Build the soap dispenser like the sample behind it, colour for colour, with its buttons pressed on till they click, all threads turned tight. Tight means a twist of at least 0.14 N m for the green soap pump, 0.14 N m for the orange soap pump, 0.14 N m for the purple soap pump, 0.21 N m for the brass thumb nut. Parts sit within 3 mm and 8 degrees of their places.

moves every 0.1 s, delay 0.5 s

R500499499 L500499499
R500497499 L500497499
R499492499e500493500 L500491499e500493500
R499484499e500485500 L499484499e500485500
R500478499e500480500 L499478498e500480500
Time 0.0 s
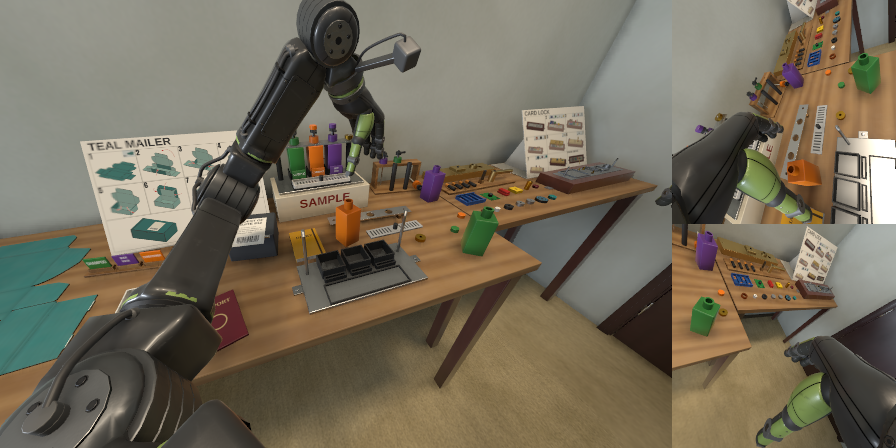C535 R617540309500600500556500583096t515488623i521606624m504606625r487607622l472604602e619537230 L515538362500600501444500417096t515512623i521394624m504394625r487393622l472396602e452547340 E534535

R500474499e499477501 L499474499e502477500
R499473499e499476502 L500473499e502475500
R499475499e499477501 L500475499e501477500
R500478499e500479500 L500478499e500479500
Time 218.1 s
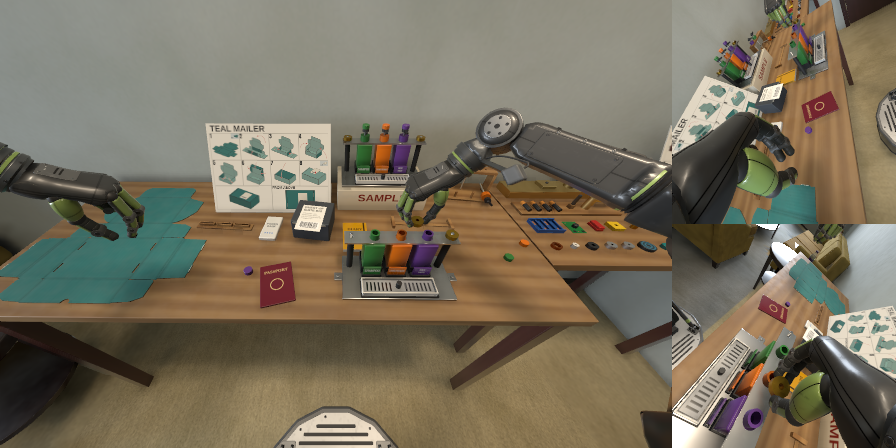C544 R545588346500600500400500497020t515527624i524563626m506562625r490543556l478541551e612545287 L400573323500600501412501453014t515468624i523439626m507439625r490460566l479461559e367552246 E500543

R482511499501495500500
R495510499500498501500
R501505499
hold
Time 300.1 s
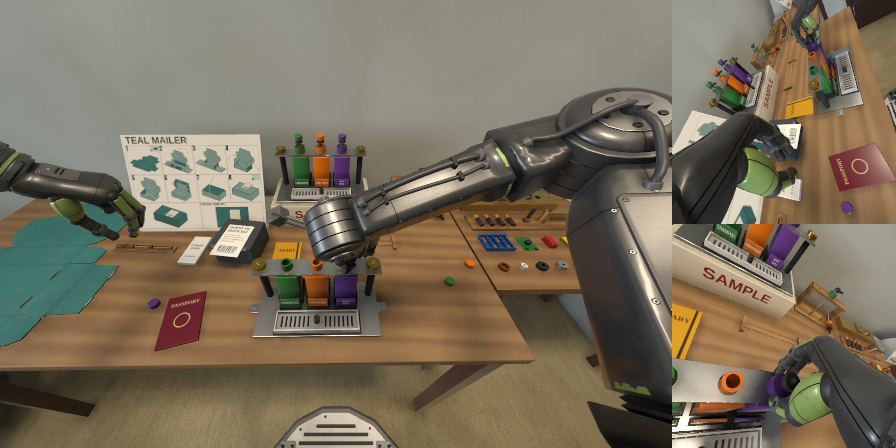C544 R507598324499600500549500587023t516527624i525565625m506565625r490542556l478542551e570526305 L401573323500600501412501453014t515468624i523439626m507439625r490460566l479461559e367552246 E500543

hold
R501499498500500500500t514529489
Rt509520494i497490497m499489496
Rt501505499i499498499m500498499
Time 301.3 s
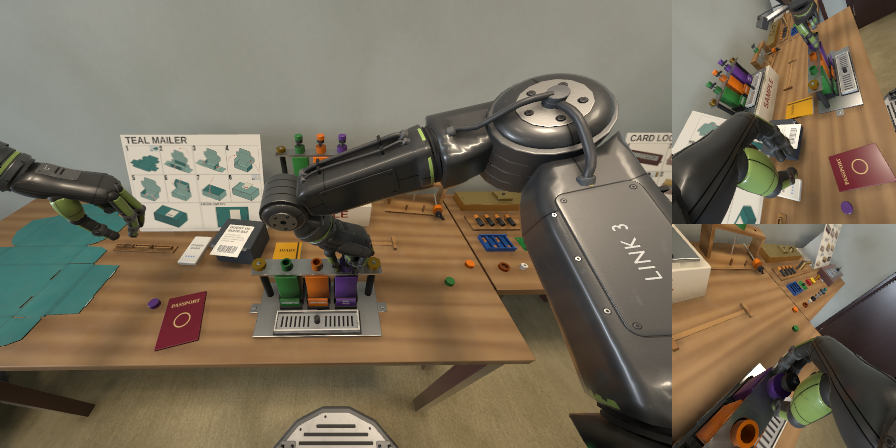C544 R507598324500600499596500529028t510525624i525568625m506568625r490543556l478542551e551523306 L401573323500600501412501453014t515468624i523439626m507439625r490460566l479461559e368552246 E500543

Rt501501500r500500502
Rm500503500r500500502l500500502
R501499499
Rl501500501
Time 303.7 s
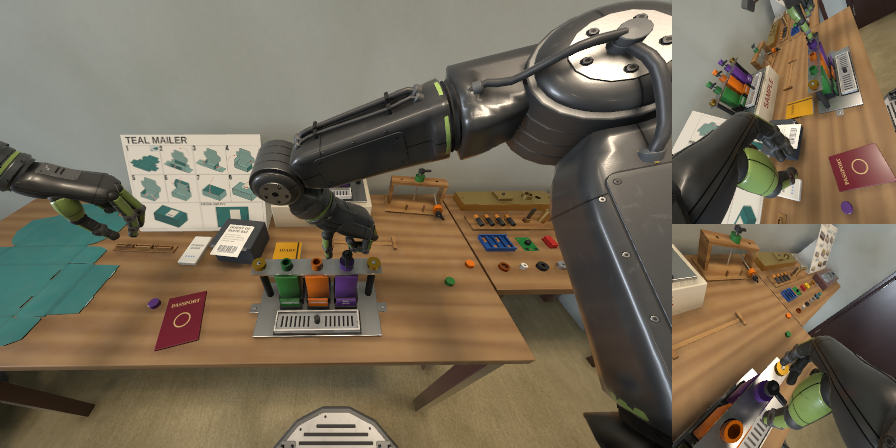C544 R507587324500600499596500529055t514503626i520593627m505554608r490540566l479539560e551512300 L401573323500600501412501453014t515468624i523439626m507439625r490460566l479461559e368552246 E500543

Rm500500499
hold
hold
hold
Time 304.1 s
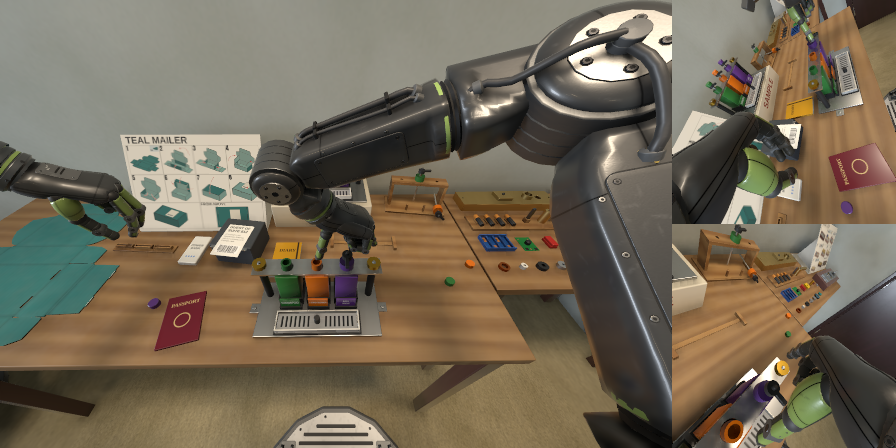C544 R507587324500600499596500529071t515488623i515605624m506543577r490540566l479539560e551512300 L401573323500600501412501453014t515468624i523439626m507439625r490460566l479461559e368552246 E500543

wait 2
R505493503499496499500t500510501i500490501
R512487510498490497500t500516501i500483501
R524489521496479494500t500515501i500485501
R535495531493468490500t500513500i500487500
R542500537492462488500t499507500i499494500e533501499
R545504539491459487500t500506500i500495500e537502497
R545506539491458486500t500504500i500496500e540505495
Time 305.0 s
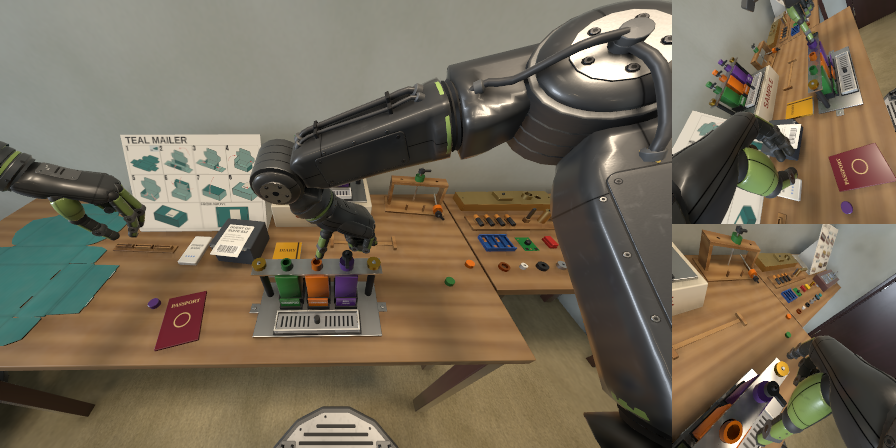C544 R507586324500600499596500530070t515488623i515605624m506543575r490540566l479539560e552512300 L401573323500600501412501453014t515468624i523439626m507439625r490460566l479461559e368552246 E500543

R545508539492458486500t500513499i501486499m500500498r500500498l500500498e541508494
R545508539493457486500t500503500i500496500m500500499r500500501l500500499e543509491
R545508538494457486500t500498500i500503500m500500501r500500501l500500501e546513489
R546508537500458486500m500500501l500500501e552523486
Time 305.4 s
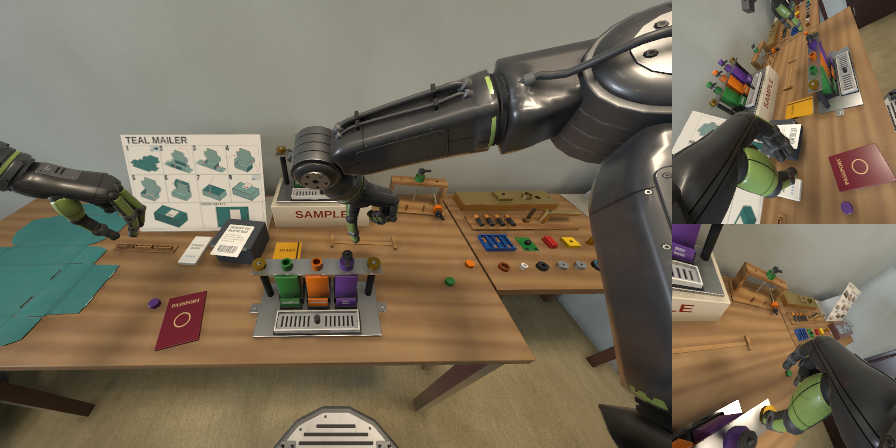C544 R519583335513599493578494563041t516507624i515584625m506543575r490540566l479539560e564512299 L401573323500600501412501453014t515468624i523439626m507439625r490460566l479461559e368552246 E500543

R548509536507458487500i500504500e553522480
R549509535510457488500e550520474
R548509535511458489500e545522473
R545513533511461489500e534523479
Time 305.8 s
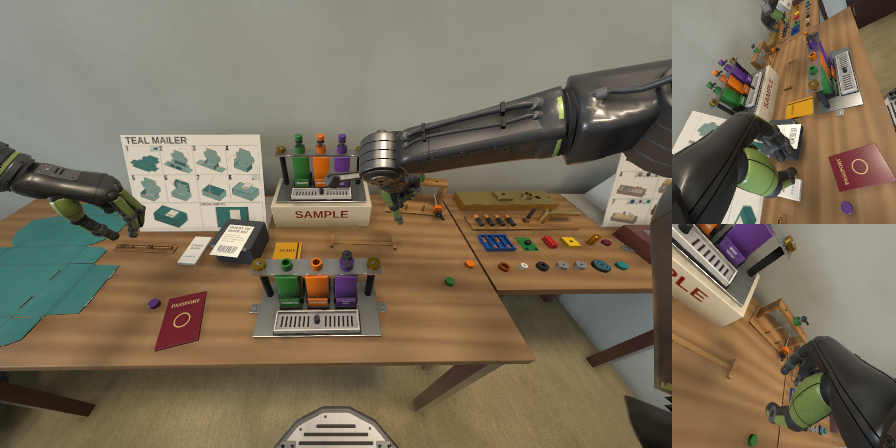C544 R542586355540592498516495599026t515518624i516574625m506543573r490540565l479539558e582515296 L401573323500600501412501453014t515468624i523439626m507439625r490460566l479461559e367552246 E500543

R542515530510464490500e519516488
R541523529509466491500
R539534529509467491500
R531544523508473493500e498542517
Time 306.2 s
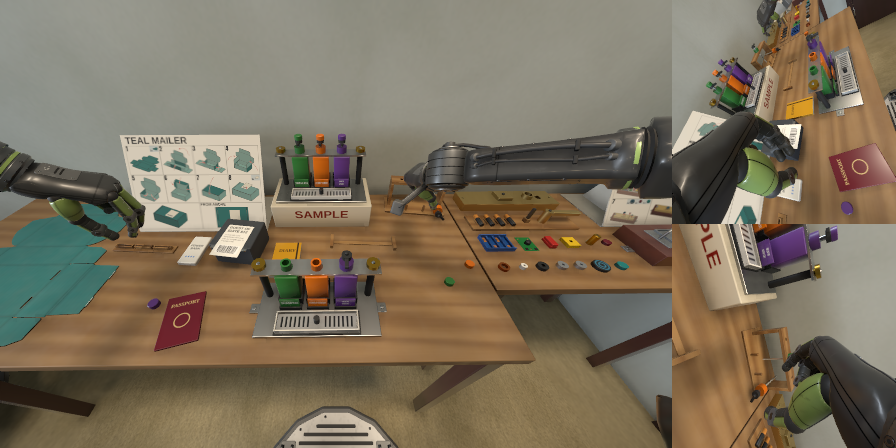C544 R562590372550580532453494588034t515513624i515580625m506543574r490540566l479539560e603523288 L401573323500600501412501453014t515468624i523439626m507439625r490460566l479461559e367552246 E500543

R521551514505482495500e502557513
R514546506503490497500e501550508
R507532502e499534505
R501517500501499500500e498518502
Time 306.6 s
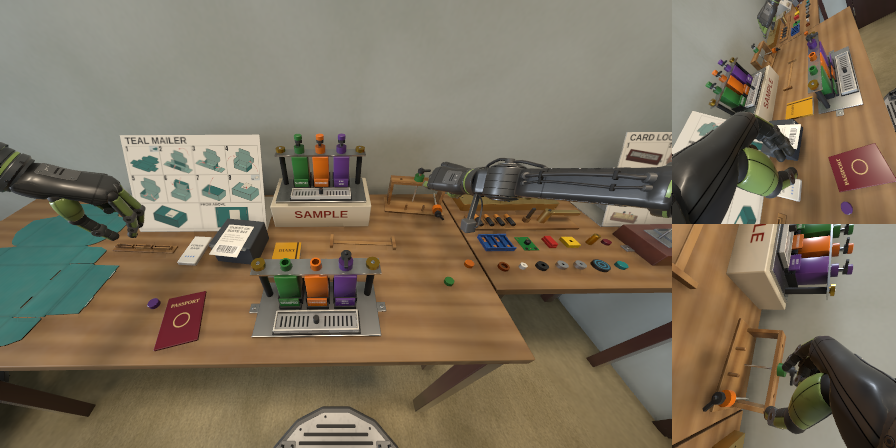C544 R580597388534566567413495550034t515512624i515581625m506543574r490540566l479539560e612530283 L400573323500600501412501453014t515468624i523439626m507439625r490460566l479461559e367552246 E500543

Re498508502
hold
hold
hold
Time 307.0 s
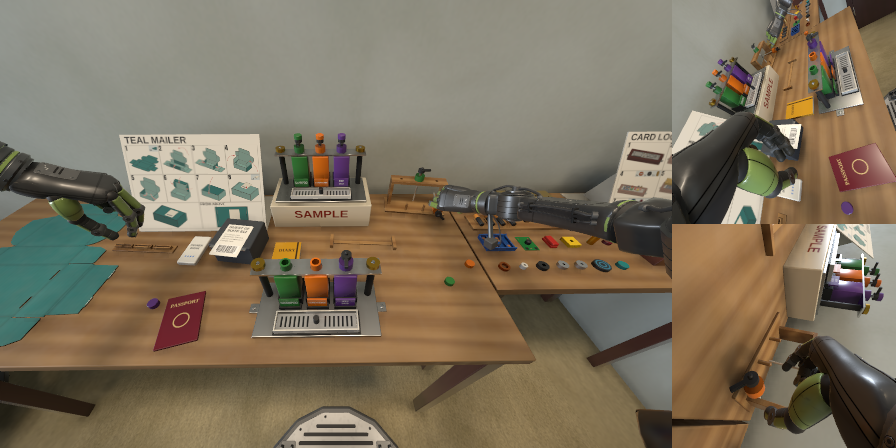C544 R590615395519559579403501523034t515512624i515581625m506543574r490540566l479539560e611550289 L400573323500600501412500453014t515468624i523439626m507439625r490460566l479461559e367552246 E500543

R500499499
R500500500t500506500i500495500
R500503506501499499500
R500507512i500495500
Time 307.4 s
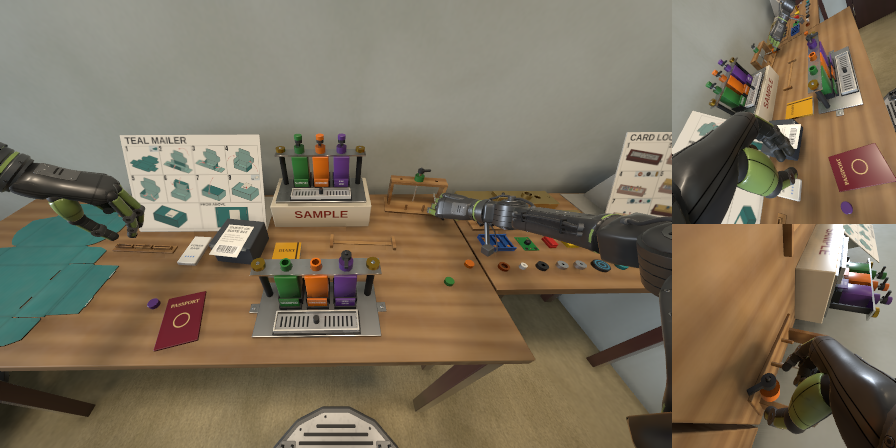C544 R591622396517558580402501520034t515512624i515581625m506543574r490540566l479539560e611555289 L400573323500600501412501453014t515468624i523439626m507439625r490460566l479461559e367552246 E500543

R501510514t500504500i500496500
R502509512500500499500t500504500i500496500
R502504506i500496500
Rt500504500i500496500
Rt500504500i500496500
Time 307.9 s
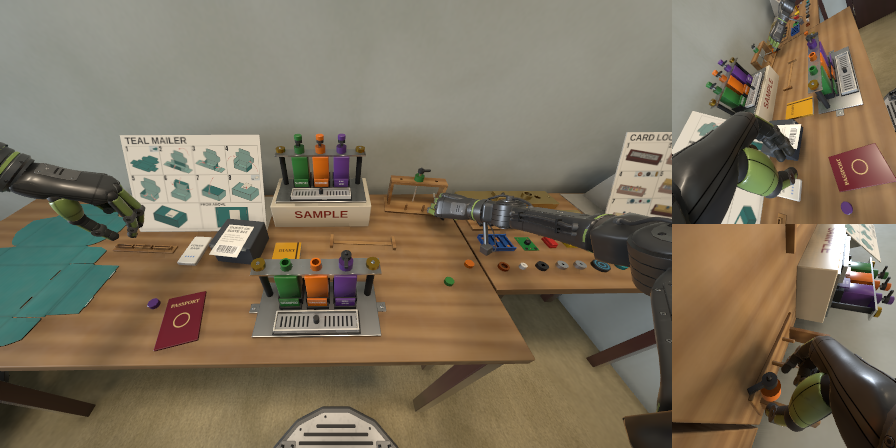C544 R591623398517557580402501520027t515517624i515576625m506543574r490540566l479539560e609556291 L400573323500600501412501453014t515468624i523439626m507439625r490460566l479461559e367552246 E500543

Rt499504500i499496500
Rt499504500i499496500
Rt500504500i500495500
Rt501506499i501494499r500500499
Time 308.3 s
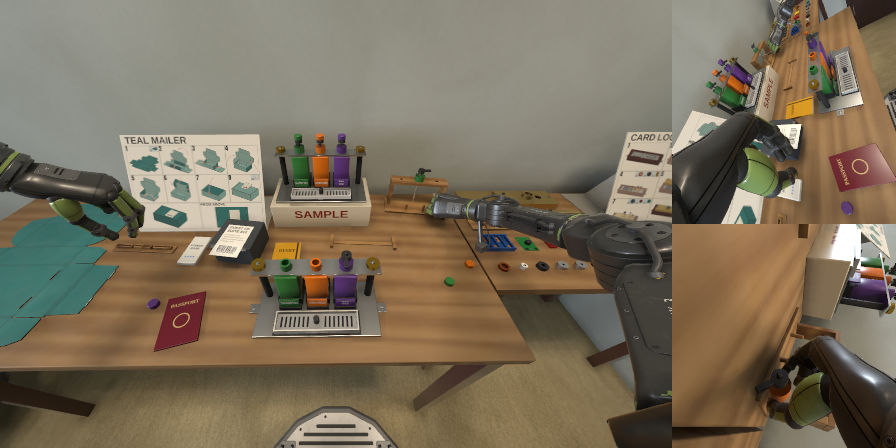C544 R591627402517557580402503519021t516521624i515572625m506543574r490540566l479539560e604561295 L401573323500600501412501453014t515468624i523439626m507439625r490460566l479461559e367552246 E500543

R500499499t502517495i503484495m500500497r500500497l500500498
Rt503526491i504474490l501500497
Rt503527490i504474490m500500497r500500497
R499498498t502528490i504473490m500500497r500500497l501501497
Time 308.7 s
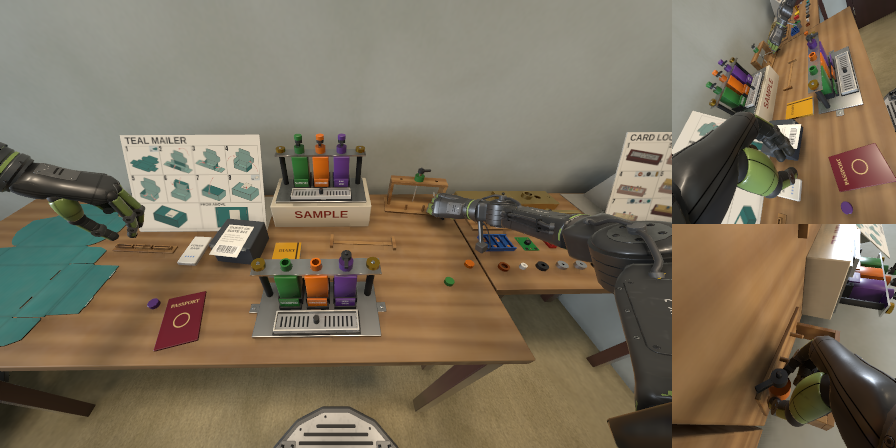C544 R591626402517557580402503520016t515525625i515569626m506543574r490540566l479539560e604561295 L401573323500600501412501453014t515468624i523439626m507439625r490460566l479461559e367552246 E500543

R496495495m500500497r500500497
R494492491m500500497r500500497l500500498
R492491485m500500497r500500497l500500498
R492492479
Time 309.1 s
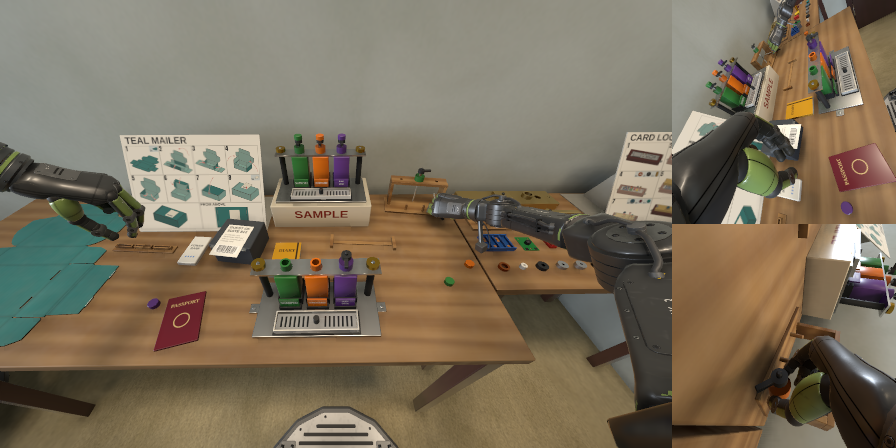C544 R591627402517557580402503520013t515527624i515567625m506543572r490540564l479539558e604561295 L401573323500600501412501453014t515468624i523439626m507439625r490460566l479461559e367552246 E500543

R492494474m500500497r500501498l500501498
R494496471
R495497470
R495496471m500501498r499501499l500501499
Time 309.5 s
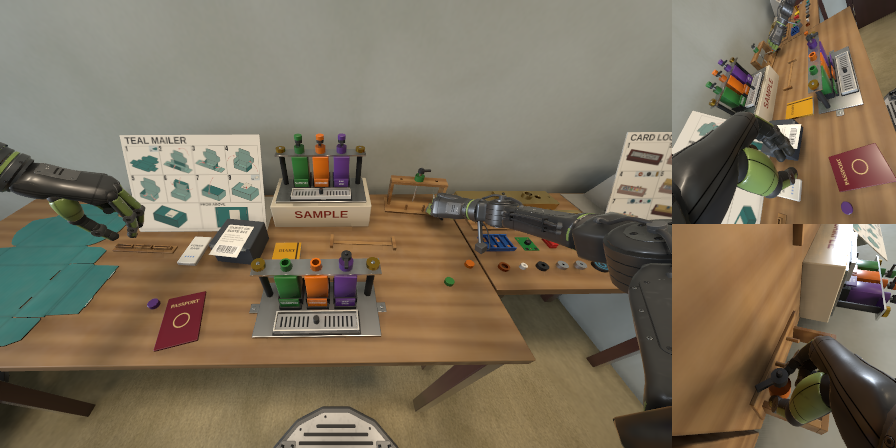C544 R589625399518557580402503520013t515527624i515567625m506544568r490540560l479540554e606558293 L401573323500600501412501453014t515468624i523439626m507439625r490460566l479461559e367552246 E500543

R495495474
R495492479
R494485487498499500500r500501499
R492480492496498500500
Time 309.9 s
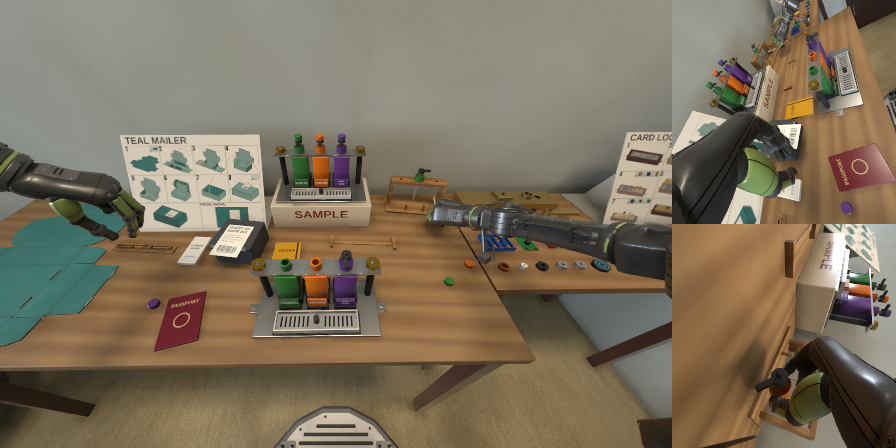C544 R586623388518557580402503520013t515527624i515567625m507544565r491541558l479541552e615555285 L400573323500600501412501453014t515468624i523439626m507439625r490460566l479461559e367552246 E500543

R489481493495498500500
R487486492493498500500
R487487492493498499500e489472507
R487487492493499499500e491479505
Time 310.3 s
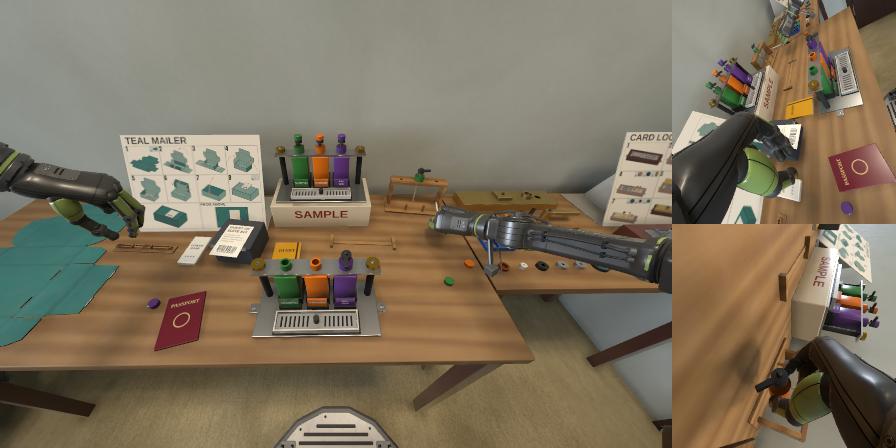C544 R583620378517557580402502519013t515527624i515567625m507545563r490542557l478542551e621553276 L400573323500600501412501453014t515468624i523439626m507439625r490460566l479461559e367552246 E500543

R487488491493499500500e494485502
R483486490491498500500e494486502
R479483487489497499500e491483503
R475482486487497498500e488480505
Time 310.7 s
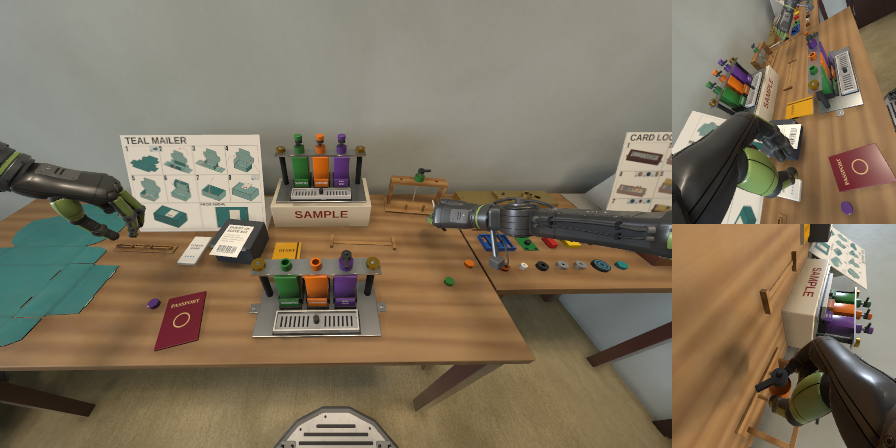C544 R578613375515564576401504516013t515527624i515567625m507545563r490542556l478542551e619541278 L401573323500600501411501453014t515468624i523439626m507439625r490460566l479461559e367552246 E500543

R474481484486497498500e485479506
R465476481483495499500e482478508
R456472476478494499500e480484512
R452469474476494498500e480492516
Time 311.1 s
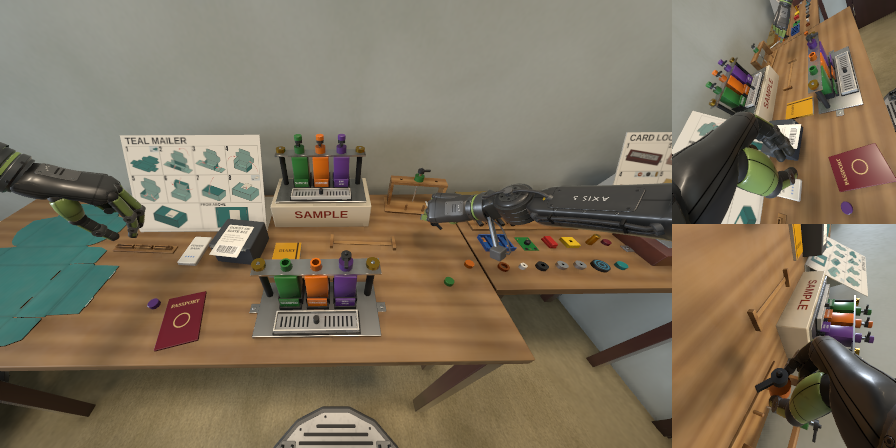C544 R571608371514572568401507512013t515527624i515567625m507545563r490542556l478542551e616533279 L400573323500600501412501453014t515468624i523439626m507439625r490460566l479461559e367552246 E500543

R453470473476494497500e478500520
R453470473476493498500e471497523
R452471474475493498500e462493524
R451471474476493498500e455491524
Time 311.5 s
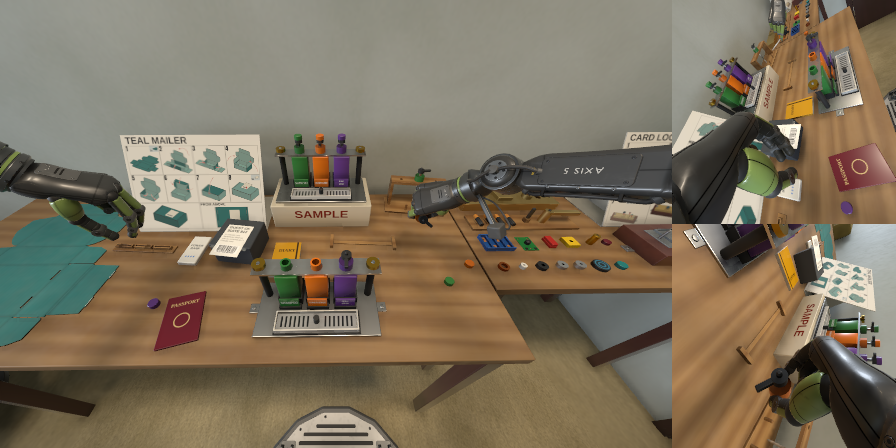C544 R559601364512584553401511505013t515527624i515567625m507545563r490542556l478542551e610523281 L401573323500600501412501453014t515468624i523439626m507439625r490460566l479461559e367552246 E500543

R451473473476493498500
R452473473475493498500
R452474473475494498500
R452476473476494498500
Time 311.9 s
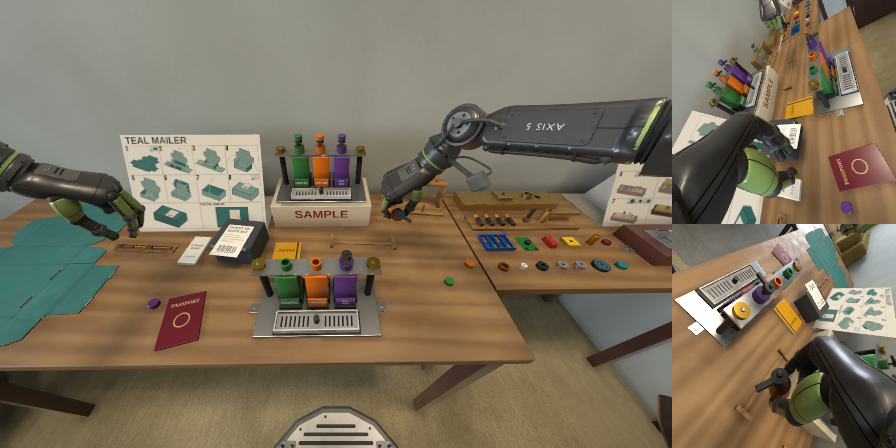C544 R538588352512597521401514491013t515527624i515567625m507545563r490542556l478542551e599521289 L401573323500600501412501453014t515468624i523439626m507439625r490460566l479461559e367552246 E500543

R452479473476493498500
R458486476479494498500
R468494481483495498500
R482502488490497499500
